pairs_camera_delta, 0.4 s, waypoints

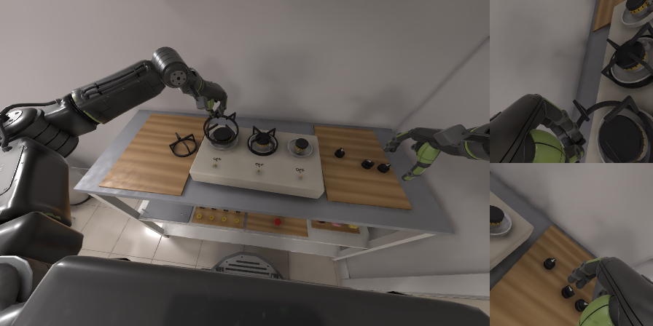R 410 -4 434, -1 59 80, 10 -80 59, 78, tips 15 0 125, 24 93 125, 7 94 125, -10 41 65, -22 39 59. L -104 -176 584, -14 42 90, -80 48 -35, 0, tips 16 -40 124, 23 -56 125, 6 -53 125, -10 -43 56, -22 -41 51. Base. Camera 548, 0 -59 -80

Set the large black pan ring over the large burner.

R: position x=+0 y=+0 z=+0 thumb thumb_x=+0 thumb_y=+0 thumb_z=+0 index index_x=+0 index_y=+0 index_z=+0 middle middle_x=+0 middle_y=+0 middle_z=+0 ring ring_x=+0 ring_y=+0 ring_z=-1 little little_x=+0 little_y=+0 little_z=+0 | L: position x=+2 y=+6 z=+6 rotation rx=-2.5 ry=+4.0 rz=+2.1 grip=+1 thumb thumb_x=+4 thumb_y=-35 thumb_z=-19 index index_x=-3 index_y=+18 index_z=-9 middle middle_x=-1 middle_y=+15 middle_z=-8 ring ring_x=+0 ring_y=+0 ring_z=+0 little little_x=+1 little_y=+1 little_z=+1 | base forward=+0 left=+0 turn_left=+0.0
